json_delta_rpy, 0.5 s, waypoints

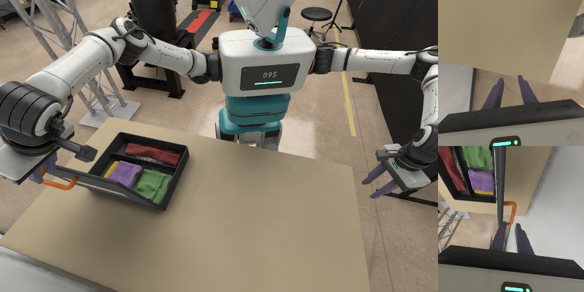R 476 -627 389, -14 -56 -82, 93 -36 8, 25. L 506 303 152, 0 0 -100, -100 -1 0, 40. Base. Camera 746 -230 780, -61 4 -79, 10 99 -2

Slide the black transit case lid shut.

{"right": {"position": {"x": 5.6, "y": -8.8, "z": -44.7}, "rotation": {"roll": 14.8, "pitch": -3.2, "yaw": 0.2}}, "left": {"position": {"x": -0.4, "y": 0.2, "z": 0.1}}}
